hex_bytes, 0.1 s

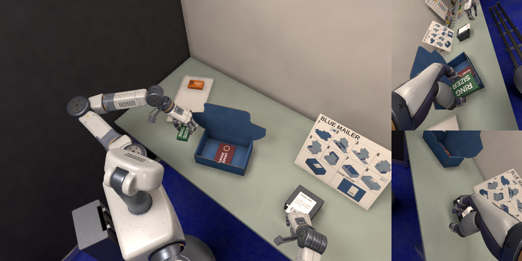R 227 1245 382, 1 100 -1, -6 1 100, 26, tips 15 26 125, 24 67 126, 6 68 125, -10 40 66, -21 39 59. L -186 1128 811, 2 100 0, -96 2 29, 44, tips 15 -15 124, 23 -74 126, 6 -74 125, -10 -42 56, -22 -42 51. Base. Camera 1352, -10 81 58, 99 12 0

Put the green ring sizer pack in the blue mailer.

800800800800800800BAD8008008008008008008008008008008008008008008007E47068987FE7EF83EB07800800800800800800800800800800800800800800800800800800
